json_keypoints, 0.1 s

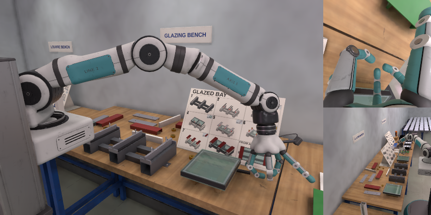R 433 -626 56, -18 -19 -97, -90 43 8, 26, tips 0 -21 132, 113 -37 129, 13 17 133, -12 17 133, -113 -36 129. Base. Camera -305 -687 512, 80 52 -30, 54 -84 -2
{"arm": {"points": [454.8, -603.1, 172.3, 454.0, -636.0, 54.6, 412.9, -616.3, 58.3], "thumb": [0.0, -20.7, 132.2], "index": [113.0, -36.5, 129.1], "middle": [12.7, 17.0, 132.8], "ring": [-12.0, 16.8, 132.7], "little": [-112.6, -36.4, 129.1]}, "base": [0.0, 0.0, 0.000]}

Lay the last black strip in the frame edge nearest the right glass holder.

{"arm": {"points": [454.6, -602.3, 172.9, 453.9, -635.1, 55.2, 412.5, -615.4, 58.9], "thumb": [0.0, -20.6, 132.2], "index": [112.2, -36.4, 129.2], "middle": [12.9, 17.0, 132.9], "ring": [-12.1, 16.8, 132.7], "little": [-112.2, -36.6, 129.4]}, "base": [0.0, -0.1, 0.000]}
